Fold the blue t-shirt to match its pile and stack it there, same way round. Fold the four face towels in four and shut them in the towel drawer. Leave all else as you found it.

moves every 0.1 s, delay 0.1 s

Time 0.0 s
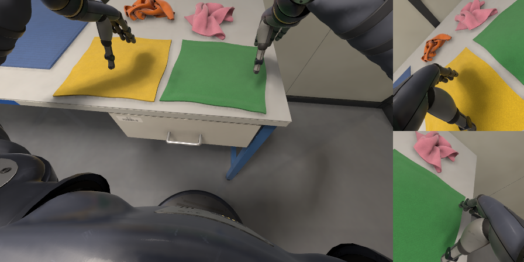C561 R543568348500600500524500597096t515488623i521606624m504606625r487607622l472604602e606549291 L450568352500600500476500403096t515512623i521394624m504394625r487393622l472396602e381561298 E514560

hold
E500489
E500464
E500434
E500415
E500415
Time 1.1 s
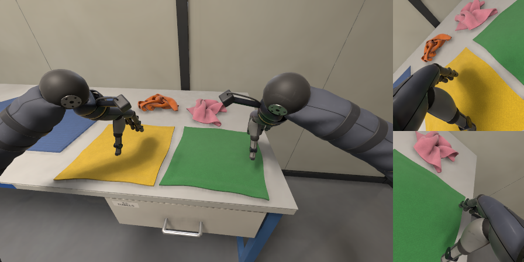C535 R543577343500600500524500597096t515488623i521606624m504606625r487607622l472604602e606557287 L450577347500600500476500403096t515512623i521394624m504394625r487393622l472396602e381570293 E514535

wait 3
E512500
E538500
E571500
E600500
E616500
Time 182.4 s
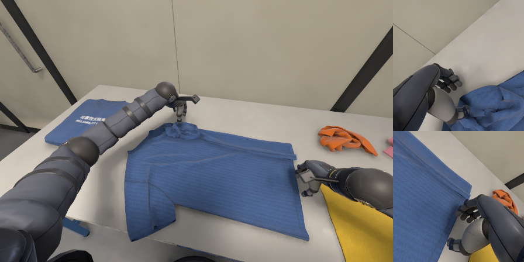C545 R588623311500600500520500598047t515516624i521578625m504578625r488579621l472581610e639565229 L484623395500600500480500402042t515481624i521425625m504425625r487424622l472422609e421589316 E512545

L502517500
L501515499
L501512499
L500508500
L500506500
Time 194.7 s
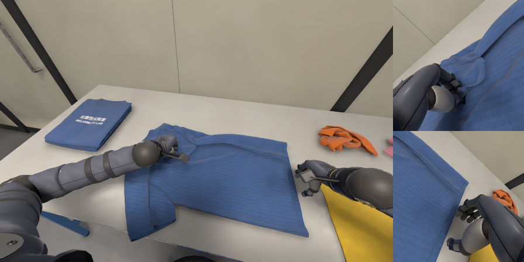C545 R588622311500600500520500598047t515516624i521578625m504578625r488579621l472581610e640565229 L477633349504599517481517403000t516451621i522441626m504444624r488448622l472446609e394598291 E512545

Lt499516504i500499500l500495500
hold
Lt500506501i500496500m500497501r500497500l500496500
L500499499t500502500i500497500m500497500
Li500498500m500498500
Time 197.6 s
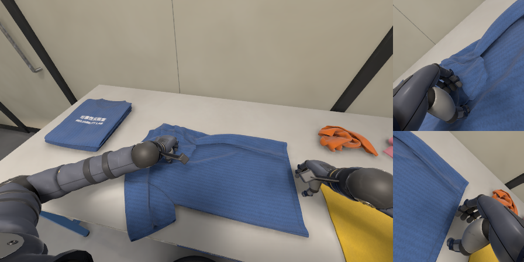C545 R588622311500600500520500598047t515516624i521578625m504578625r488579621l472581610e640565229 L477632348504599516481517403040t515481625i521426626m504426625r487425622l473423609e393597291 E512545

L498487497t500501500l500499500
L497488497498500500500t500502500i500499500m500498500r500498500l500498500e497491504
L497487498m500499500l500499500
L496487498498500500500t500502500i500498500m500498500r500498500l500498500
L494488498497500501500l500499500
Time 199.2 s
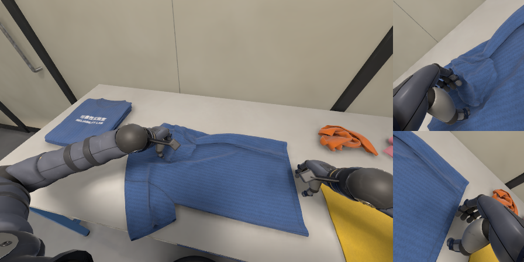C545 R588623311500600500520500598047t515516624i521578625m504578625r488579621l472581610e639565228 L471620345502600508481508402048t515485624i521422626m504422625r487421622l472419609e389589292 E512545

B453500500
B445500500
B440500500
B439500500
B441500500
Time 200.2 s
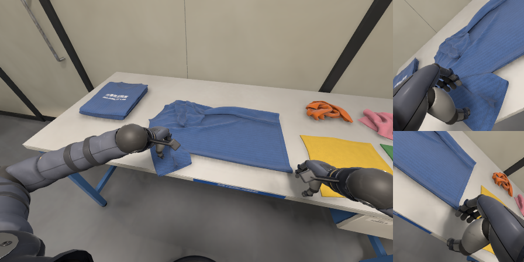C545 R588622312500600500520500598047t515516624i521578625m504578625r488579621l472581610e640565230 L472619345502600509481509402048t515485624i521422626m504422625r487421622l472419609e390589294 E512545

hold
hold
hold
hold
R500499503
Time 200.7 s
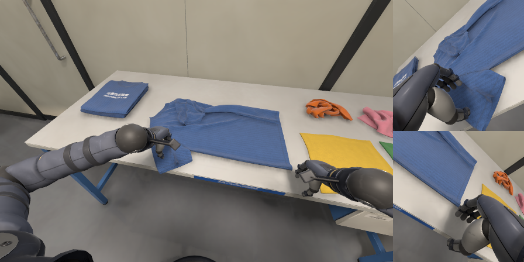C545 R588623311500600500520500598047t515516624i521578625m504578625r488579621l472581610e640565229 L471620345502600508481509402048t515485624i521422626m504422625r487421622l472419609e389589293 E512545

R501500509t500501500i500499500m500499500r500499500l500499500 L499500500499500500500r500501500
R502501514 L499501501498500501500
R502501517r500498500l500498500 L499502501498500501500t500499500i500501500m500501500l500501500
R502501521t501505500i500498500m500499500 L499503500497500500500
R503501525t500502500i500497500m500497500r500497500l500498500 L498505500497500500500r500501500
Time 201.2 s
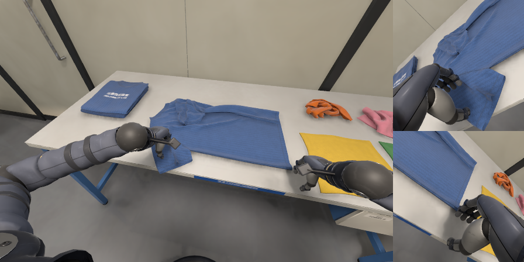C545 R588623317500600500520500598046t515517624i521577625m504577625r488578621l472580610e639567233 L471620345501600506481507402048t515485624i521422626m504422625r487422622l472419609e390589293 E512545

R503503527t501506500i500497500m500498500l500498500 L498507501497500501500m500501500
R503504527t500501500i500497500m500497500r500497500 L498508501497500501500t500499500i500501500l500501500
R503505526t500504500m500499500l500498500 L498509500498500501500
R502506525t500508498i500495499m500497499r500498500l501497500 L498512500498500501500
R502509524t500501500i500498500m500499500 L499514500
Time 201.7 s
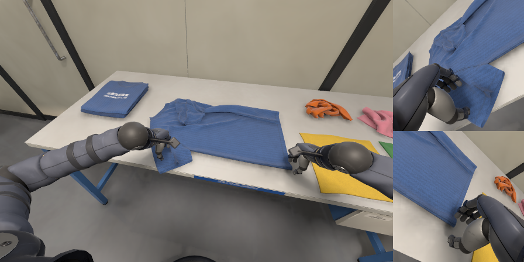C545 R590625331500600499520501598037t515522624i521573625m504574625r488574622l472577610e636571244 L470624345500600501481501402045t515483625i521423626m504423625r487422622l472421609e390590293 E512545

R502512523t500504500i500497500m500498500r500499500l500498500 L500515500
R502514518t500496501i500501501r500499500 L500514500
R502514512i500501500 L499513500
R501512507 L499510500
R500508504 L500507500
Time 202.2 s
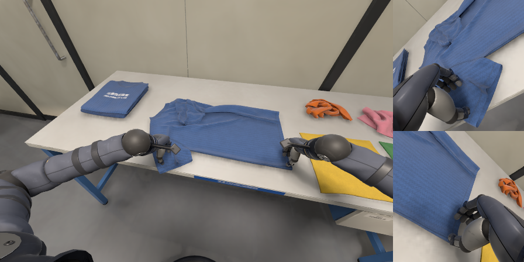C545 R591631342500600500520500598033t515524624i521571626m504572625r488572621l472574610e633575252 L470632345500600500480500402045t515483625i521424626m504423625r487423622l472421609e390592291 E512545

R500504503
R500501501 L500501500
hold
hold
hold
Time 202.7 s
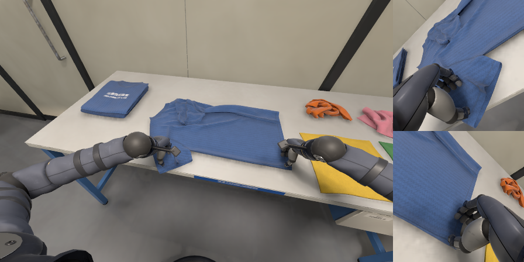C545 R591634343500600500520500598034t515522624i521572625m504572625r488572621l472574610e632576253 L470633345500600500481500402045t515483625i521424626m504423625r487423622l472421609e390593291 E512545

R500501500 L500501500
R500502500 L500503500
R500504500 L500504499
R500505500 L500505499
R500505500 L500504500
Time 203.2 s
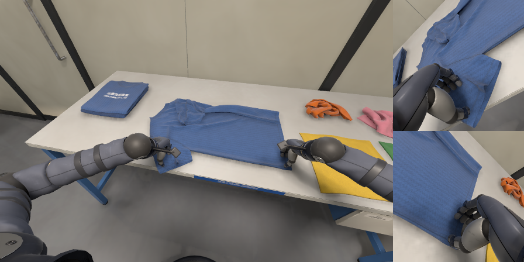C545 R591635343500600500520500598034t515523624i521572625m504572625r488572621l472574610e632576253 L470635345500600500481500402045t515483625i521424626m504423625r487423622l472421609e390593290 E512545

R500503500 L500503500
hold
L500501500
R500501500
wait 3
Rt500503500i500499500r500495500l500495500 Lt500496500i500502500m500501500r500507500l500506500
Rt500508499i500496500m500498500 L500501501t501489498i500506499m500503499
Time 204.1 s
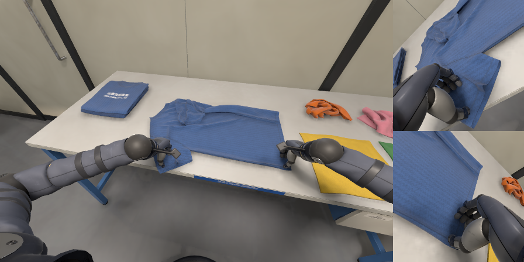C545 R591636344500600500520500598034t515523624i521571625m504572625r488572621l472574610e632577253 L470636345500600500481500402045t515483625i521424626m504423625r487423622l472421609e390593290 E512545

R500501501t501515496i500493498m500496499r500495500 L501501502t502478495i499512498m500506499l500505500
Rt502521493i499488497m500494498r500497500l501497500 L501501502t503470491i499517496m500509498r500503500l500503500
R500500501t501516495m500494499r500497500l500497500 L500500502i500515496m500509498r500504500l500504500
R500500501 L500500502t501488496i500509498m500507499r500506500l500506500
Rt500503500i500497500m500497500r500497500l500497500 Lt499499501i500505500m500505500r500506500l500507500
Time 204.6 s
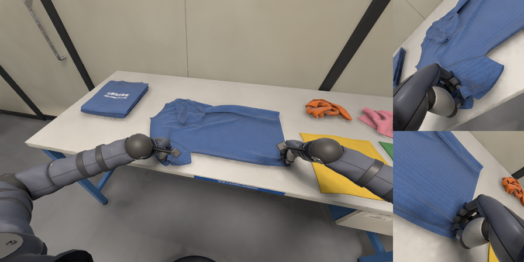C545 R591636344500600500520500598003t517544619i520560623m504565624r488565621l472567610e632577253 L470636346500600500481500402003t517455618i521439622m504434623r487432622l472430609e390594290 E512545

R501500501t500501501m500498500r500497500l500497500 L501499502t499502502i500503500m500502501r500505500
R501500502t500499501r500497500l500497500 Lt499503502i500503500m500502501r500505500l500505500
Rt499498501i500498500r500497500l500497500 L500500502t499504502i500501500r500504500l500504500
Rt499497502m500499501r500497500l500497500 L500500502t499504502i500500501r500503500
R500499501 L500500502t499502501i500501500r500502500l500502500
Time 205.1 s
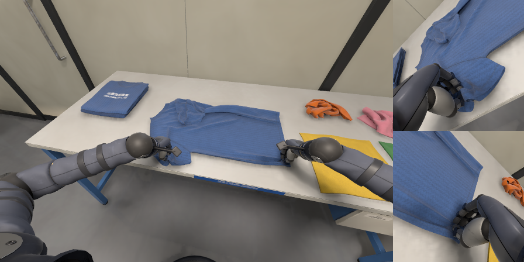C545 R591636345500600500520500598002t516543620i520559624m504562624r488560622l472563610e631577253 L470636347500600500481500402005t516459621i521442623m504438624r487440622l472438609e391594291 E512545

L500500502t500499500i500502500m500501500r500502500l500502500
R500500501t500503499i500498500m500498500r500498500l501498500 L501500502t500496499i500503499m500502500
R500500502t501506498i500497500m500497500 Lt501490496i500506498m500504499
Rt501509497i500495499m500497499 L500500501t501486495i500508498m500505499r500501500l500501500
R500499501t501514494i500492497m500495498r500499500l500498500 L500499502t502482492i499511496m501505498
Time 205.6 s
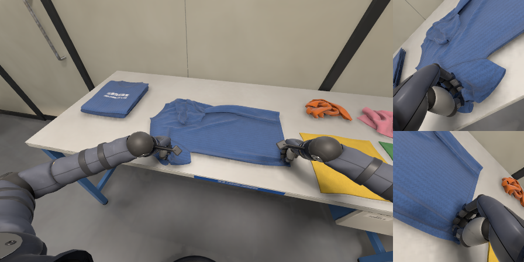C545 R591636345500600500520500598001t516542621i520558624m504560624r488557622l473559610e631577254 L470636348500600500481500402001t516458621i521443623m504441624r487442622l472440609e391594291 E512545

R500499501t502517492i500490496m500495498r500498500 Lt503481492i499512496m501505499r500502500l500502500
R501499502t502520490i500487495m500494498 L501499502t503481491i499514495m500505499r500503500l500502500
R501499502t502521490i499486495 Lt503480490i499515494l500503500
R500499502t502522489r500499500l500499500 L500499502t503479490i499516494m500506498r500503500
Ri499485494m501495498r500499500 Li499517494l501502500
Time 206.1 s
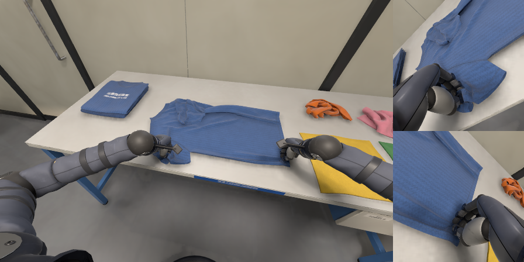C545 R592635346500600500520500598000t516544621i521558625m504557623r488555621l473558610e631577254 L470635349500600500481500402000t515456621i521442625m504444624r487446622l472444609e391594292 E512545

Rt503522489i500484494m501494498r500498500l500498500 Lt504479489
R501499500 L501500500t504478489i499518493m501507498r500502500l500502500
Rt503522489i498483494 Ll500502500
Rt503522489m500494498l500499500 Lt504477488m500507497
R500500500r500499500 Li498518492l500501500
